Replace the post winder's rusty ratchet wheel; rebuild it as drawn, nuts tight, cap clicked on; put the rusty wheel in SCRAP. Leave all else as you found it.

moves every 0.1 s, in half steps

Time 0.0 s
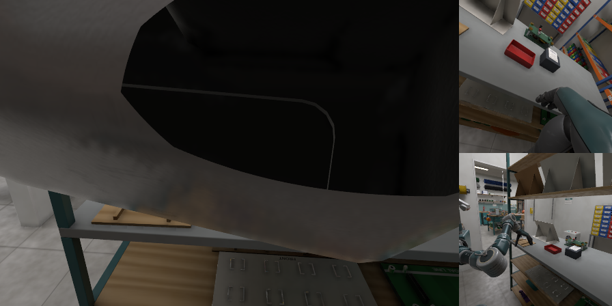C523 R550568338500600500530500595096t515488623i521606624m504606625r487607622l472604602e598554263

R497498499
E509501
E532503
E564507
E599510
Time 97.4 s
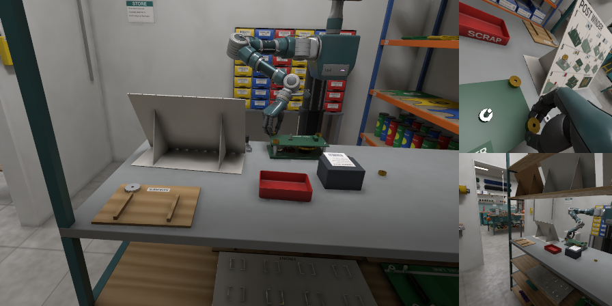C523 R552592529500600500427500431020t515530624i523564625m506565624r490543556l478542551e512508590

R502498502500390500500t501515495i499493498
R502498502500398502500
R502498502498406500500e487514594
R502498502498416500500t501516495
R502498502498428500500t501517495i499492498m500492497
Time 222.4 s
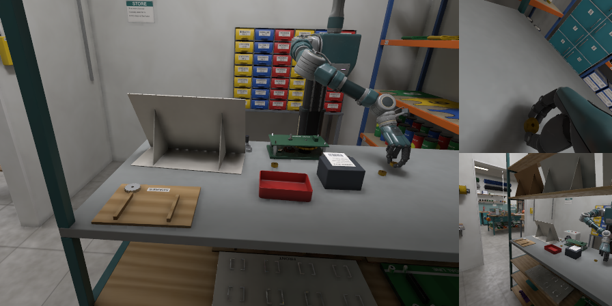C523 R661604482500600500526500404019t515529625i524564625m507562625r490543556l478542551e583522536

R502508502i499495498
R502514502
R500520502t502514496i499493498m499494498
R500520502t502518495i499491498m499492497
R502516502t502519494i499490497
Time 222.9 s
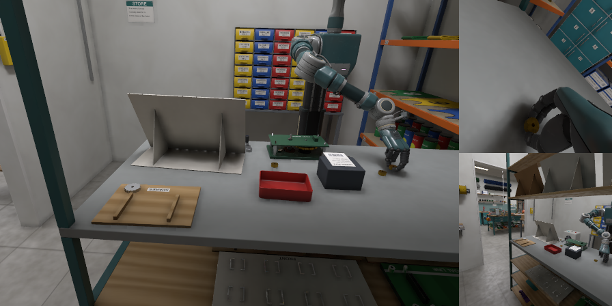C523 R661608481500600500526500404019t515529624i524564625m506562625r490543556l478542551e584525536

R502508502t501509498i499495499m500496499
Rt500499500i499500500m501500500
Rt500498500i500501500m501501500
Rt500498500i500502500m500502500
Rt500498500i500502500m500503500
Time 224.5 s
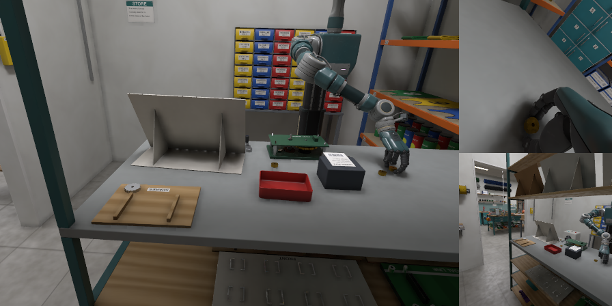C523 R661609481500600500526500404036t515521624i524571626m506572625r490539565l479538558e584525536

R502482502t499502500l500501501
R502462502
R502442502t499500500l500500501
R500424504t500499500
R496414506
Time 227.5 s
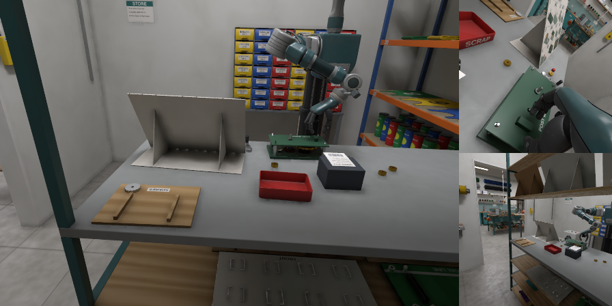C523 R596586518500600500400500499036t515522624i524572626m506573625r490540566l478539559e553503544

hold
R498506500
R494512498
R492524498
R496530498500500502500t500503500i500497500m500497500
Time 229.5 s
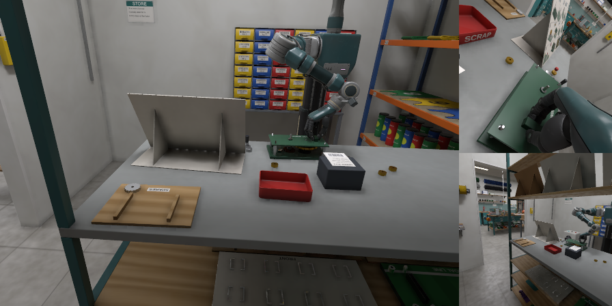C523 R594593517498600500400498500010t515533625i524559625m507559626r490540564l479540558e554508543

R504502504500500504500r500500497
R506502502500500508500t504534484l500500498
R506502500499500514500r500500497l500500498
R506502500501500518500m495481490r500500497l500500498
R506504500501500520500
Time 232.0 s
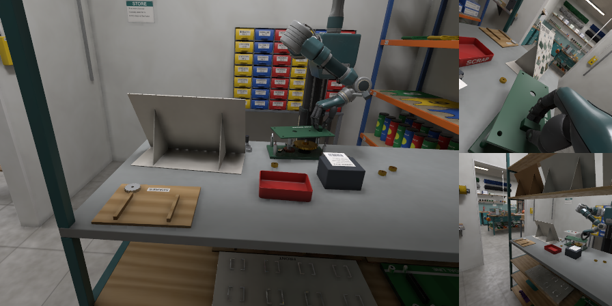C523 R597581517475597495404474490010t513534624i524558625m509559627r490542556l478542551e569496539

R556496507500484502500t504533485m496480489e549496488
R566496507500482502500t506532485m499478487e551500488
R572498507500478502500e557504489
R576498508500476502500m495480488e557504491
R578496508500476502500t508533485i498484493e558504493
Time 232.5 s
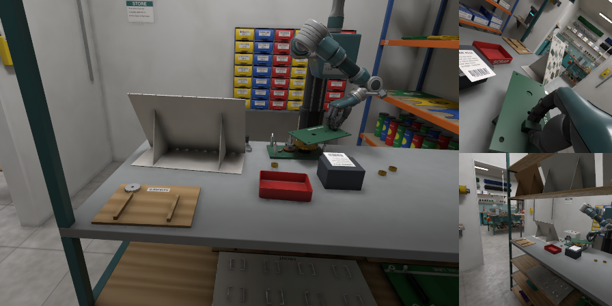C523 R614581518476597491407474473010t510534624i523558625m508560627r490542556l478542551e582496536

R578496510500478502500e560504495
R578498510500478502500t510533486m500478488e558504497
R580498508498476500500e558504499
R578498508498476500500e562500503
R578498508500476500500i497487494m497477486e560504505
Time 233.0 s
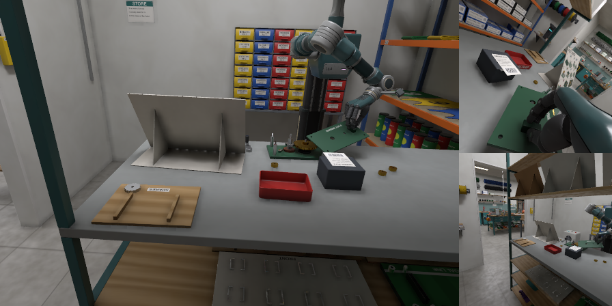C523 R634581519478597486415474454008t513535624i524555624m509561628r490542556l478542551e598497535

R578498510500478502500e546522502
R578496508500478502500e536542500
R574500508500476500500t508531486i497488495m498475485e528554499
R568508507498478500500e522558499
R550526506498484500500
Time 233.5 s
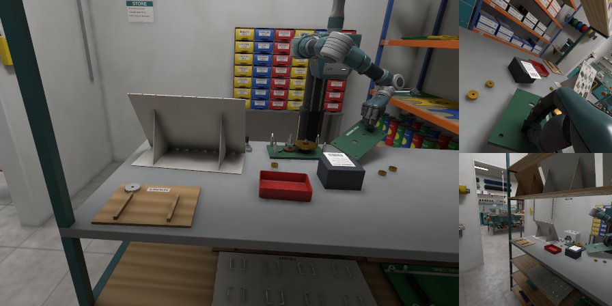C523 R654581521482597482426475438008t513536624i523556625m506561628r490542556l478542551e608507536

R530544505498492502500e506578504
R512554503e492590506
R500558502e492586510
R498554502e492560510
R500550504e496550510
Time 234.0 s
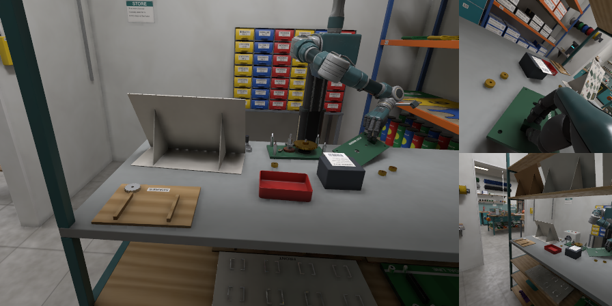C523 R658595521482597481428474435008t515535624i523556625m506560628r490542556l478542551e608526538

R500540502e496542510
R500530502e496530508
R498520502e494522506
R500512502e496514504
Re496508502
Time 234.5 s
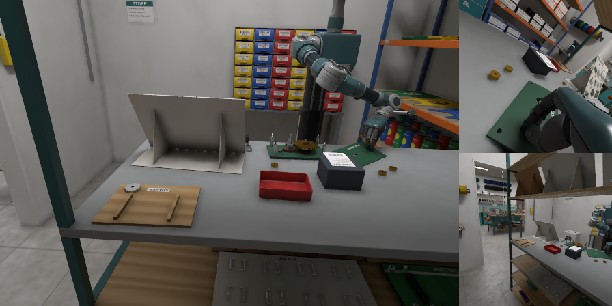C523 R658602521482596481429473435008t515534625i523555624m506558627r490542556l478542551e608534540

hold
hold
hold
R500504502500498500500t504533485i498488495m498479486
R502510502496496500500
R502516502494496502500
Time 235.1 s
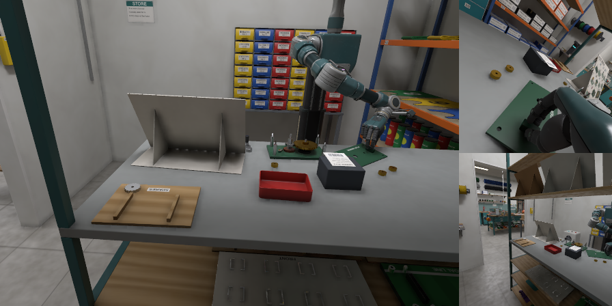C523 R658604521483596479429473435008t516534625i523555625m507557626r490542556l478542551e608535540

R502516500494496502500e504516502
R502512500494496502500t502534483i498487493m498485492e500518502
R500514500e498520504
R500516500502500496500e492516504
R500514498508502492500e484518503
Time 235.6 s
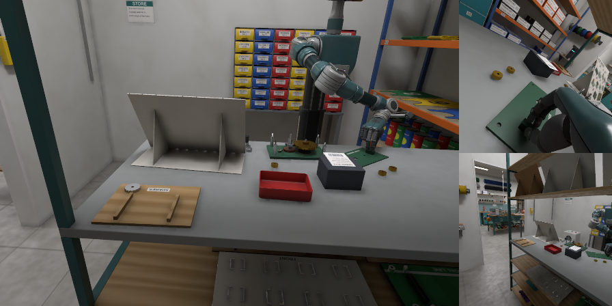C523 R658605521482595474431469435007t518534624i523556624m507556624r490542556l478542551e608538541

R498514498512504491500e478514501
R498516498515506489500e478508499
R498516500517506487500e480500497
R500516502517506487500e480494495
R500518502519506489500e482494495
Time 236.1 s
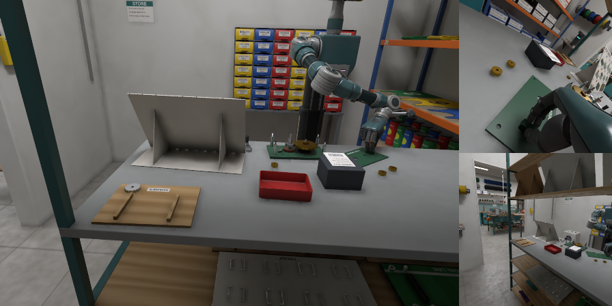C523 R657605520489598485425482436007t517533624i524555624m507556624r490542556l478542551e604538540

R500518504519504489500e482494495
R500520506517504489500e484496497
R500522506515504489500t503534484i497487495m498485493e486494497
Rt501522491i498494498m498492496r500499502l500499501
Rt499498500i500507501m499505500r500498506l501498505
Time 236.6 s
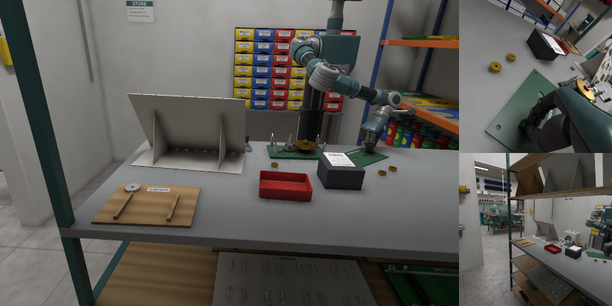C523 R657605520497600495421495439001t517539623i523555624m508556624r490542556l478542551e601534538

Rt498484502i501516502m499514501r500497507
Rt499480502i501518502m500517501r500499507
R500522508504500500500t499476503i501519503m499514501l500500502
R500520508t499473503i500507500m499505500r500501503l500500502
Rt498471504i500501500
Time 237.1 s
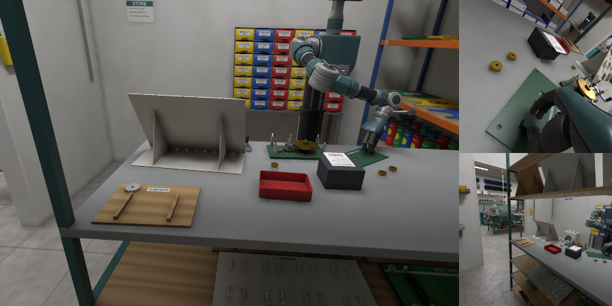C523 R657606520498600497421496439029t516531622i524575626m506574625r490540565l478540557e600535538

Rt499479503i500497500l500500502
Rt500500501i500498500m500499500
Rt500504501
Rt500506500l500499501
Rt500507500
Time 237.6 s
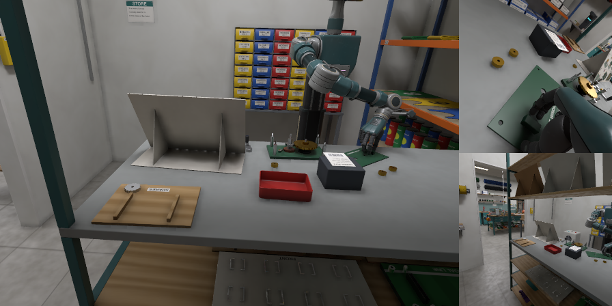C523 R658607521498600498421497438042t515515625i524572625m506573625r490541566l478540559e600536539

R500500502t500508500
R498490502t500507500l501500500
R500476502t500506499e502472492
R502450502t500501499e505438484
R502428502t500499500e505416482
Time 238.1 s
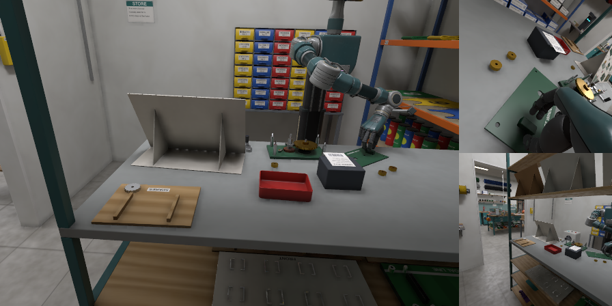C523 R657603521497600497421496439034t515524624i524572625m506572625r490541566l479539559e601530537

R492414502e495398484
R476416501t500496500i500502500m500502500e481412489
R446434499502492500500t500497500
R416458498502484500500
R394480495502482500500e394448505
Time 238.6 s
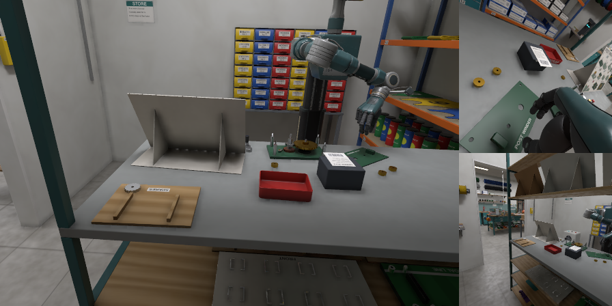C523 R647585521497600498425496434040t515520624i524574625m506574625r490541566l479539559e590510534

R388492495502482498500e393446515
R388498497502482498500e387456525
R390500499502482500500e378478534
R390498497502484500500e378492544
R388500497500484500500e377496556
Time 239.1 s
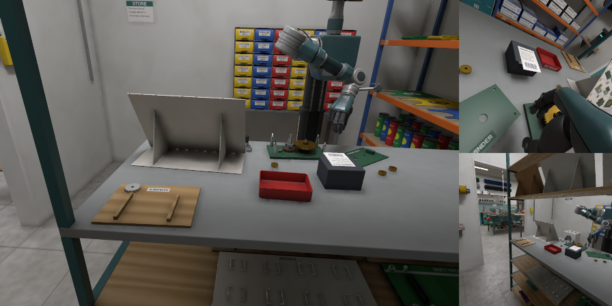C523 R617584519499600499436499423040t515520624i524574625m506574625r490541566l479539559e559501542

R388500497500484500500
R392500497500482500500
R402498497500484500500
R416498498500486500500e416506578
R442498499500492500500e439516561
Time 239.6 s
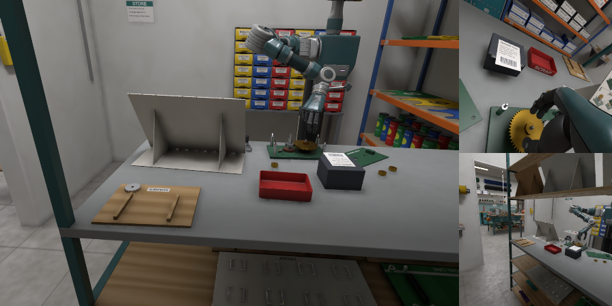C523 R590584518500600499448500414040t515520624i524574625m506574625r490541566l479539559e531500561

R464498500500494502500e460516542
R484500501e481510521
R498500502500500500500e492506510
hold
hold
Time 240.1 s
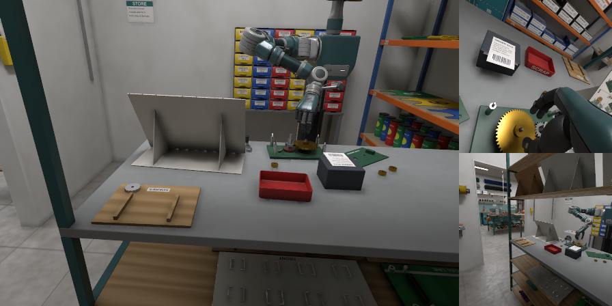C523 R586584517500600500450500413040t515520624i524574625m506574625r490541566l479539559e526502566

R500506500
R500516498
R500532498
R502544498
R502548500
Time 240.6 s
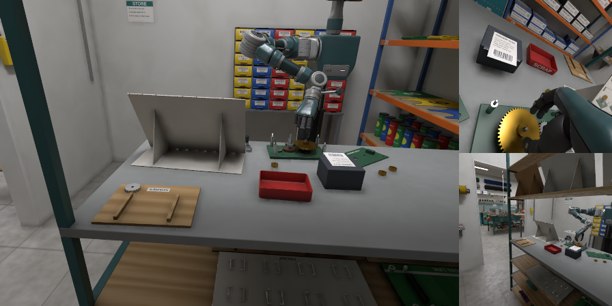C523 R585590517500600500450500413040t515520624i524574625m506574625r490541566l479539559e527505565

R502542502
R500532502
R502520504
R502508502
R502502502
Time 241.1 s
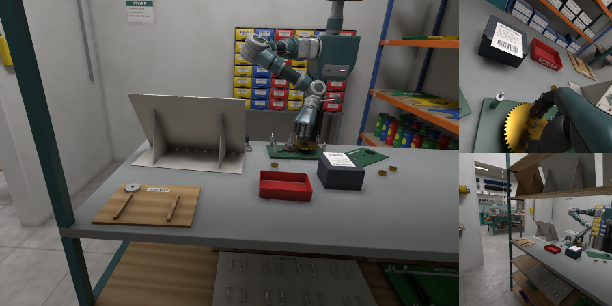C523 R585597517500600500450500413040t515520624i524574625m506574625r490541566l479539559e529509563

hold
hold
Rt500505500i500495500m500495500
R502500502
Ri500495500
Rt500505500i500495500m500495500
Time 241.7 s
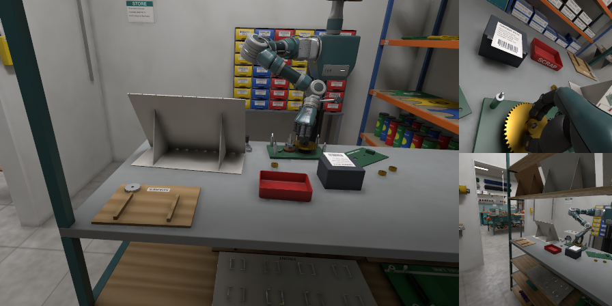C523 R585597517500600500450500413032t515523624i524569625m506570625r490541566l479539559e529509563

Rt500505500i500495500m500495500
Ri500495500m500495500
Rt500505500i500495500m500495500
Rt500506500i500495500m500495500
Ri500495500m500498500
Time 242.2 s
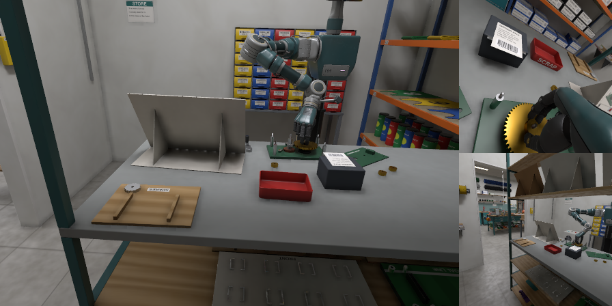C523 R585597517500600500450500413021t515527625i524562626m506563626r490541566l479539559e529509563

Rt500506500i499500500m500501500
Rt501507498i499497499m500497499
Rt502514496i499493498m500492497r500500498l500500498
R500502502500500502500t502521493i498488496m500488495r500500497
Rt502522493l500500497
Rt502522492i498488496m499489495r500500497
Ri498489496r500500497l501501498
Rl501501498
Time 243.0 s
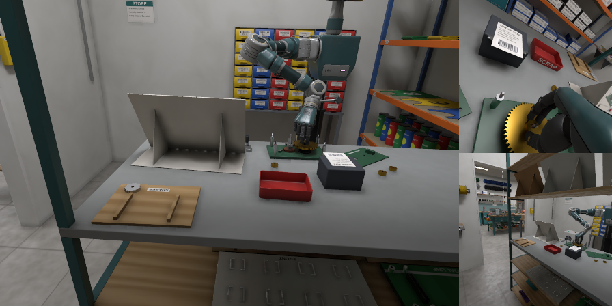C523 R585597517500600500450500413016t515530624i524560625m505562625r491541561l479540555e529509563

Rr499500497l500501498
hold
Rr500501497l500500498
hold
Rt502522493r500501498l500501498
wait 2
R502494502i498489496r500501499
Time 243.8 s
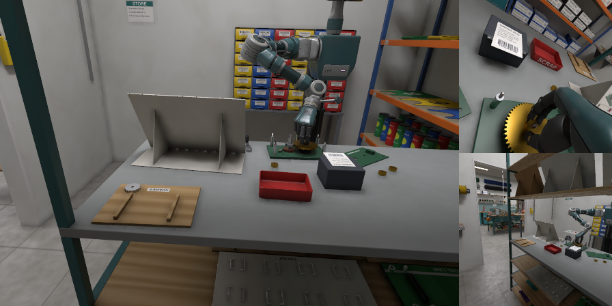C523 R585597517500600500450500413016t515530624i524560625m505561625r490542557l478542552e529509563

R502486502
R502478502
R502468502
R502458502
R502448500
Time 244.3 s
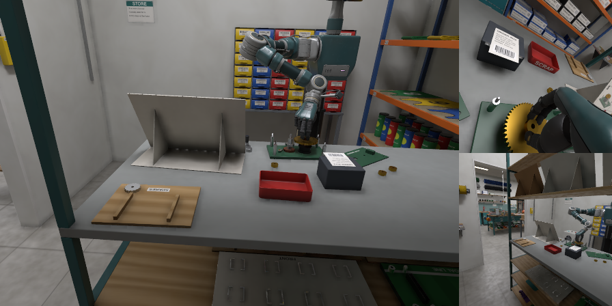C523 R585591517500600500450500413016t515530624i524560625m505561625r490542556l478542551e528507564

R502440498e489470515
R500442494e489468515
R493454478
R484468457500498500500
R473482433
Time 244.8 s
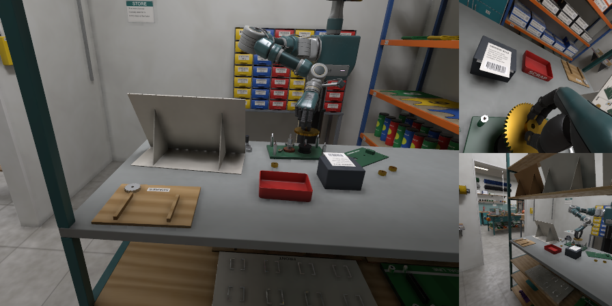C523 R582580510500600500451500413016t515530624i524560625m505562625r490542556l478542551e526501567

R466492416500498500500
R462494408500498500500
R463496406498496500500
R464512416e519504477
R471534431
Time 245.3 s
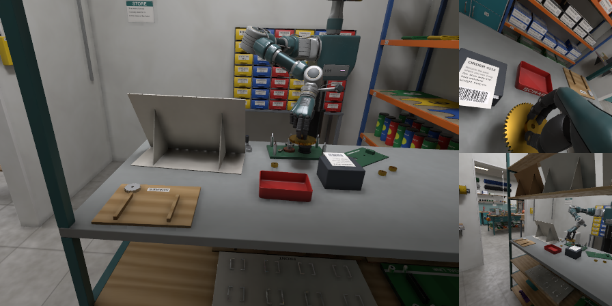C523 R573582486500600500453500412016t515530624i524560625m505562625r490542556l478542551e529501564

R482558457
R493572484
R500570500498498502500
R504556504
R504538502
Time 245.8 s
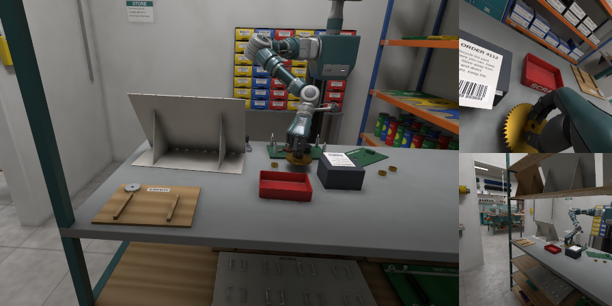C523 R571599482500600500454500411016t515530624i524560625m505562625r490542556l478542551e533508558

R504522502500500500500
hold
R502498504
hold
Rt501521493i497488496m501489496r499501499l500500499
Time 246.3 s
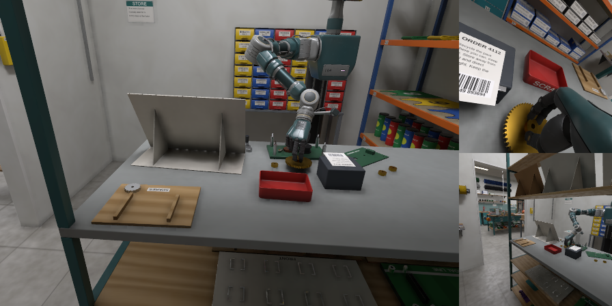C523 R571601482500600500453500412016t515530624i524560625m505562625r490542556l478542551e534510558

R502496502
R502502502
R502508502
R502514502
R502518502
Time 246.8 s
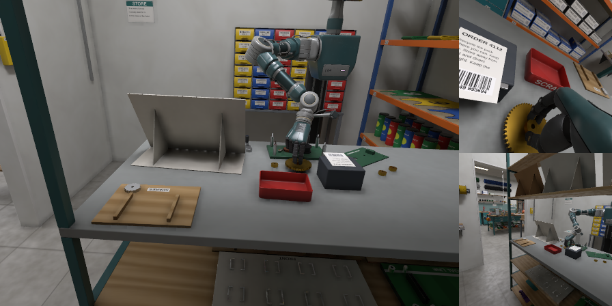C523 R571604482500600500453500412016t514530624i524560626m507562626r490543555l478542551e534511557

R502516502
R500512502t501516495i498491497m499491496
Rt500506499i499497499m500497499
R502498504t500499500i500501500m500501500
Rt500499500i500502500m501502500
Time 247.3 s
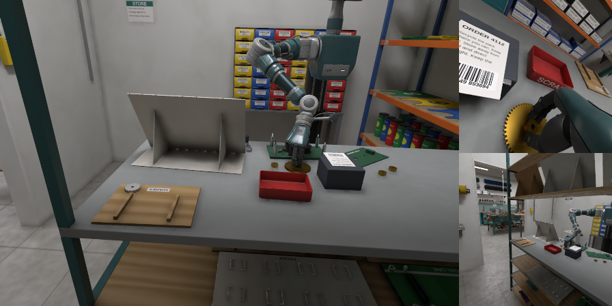C523 R571607482500600500453500412020t514528625i524562626m506563626r490543555l478542551e535513557

Rt500499500i500502500m500502500
Rt500498500i500502500m500502500
Rt500495500i500507500m500506500r500499501l500499501
Rt501490499i499512499m500511499r500499502
Rt501493499i500510499m500509499r500498506l500499504
Rt501496500i500505500m500504500r500499505l501499503
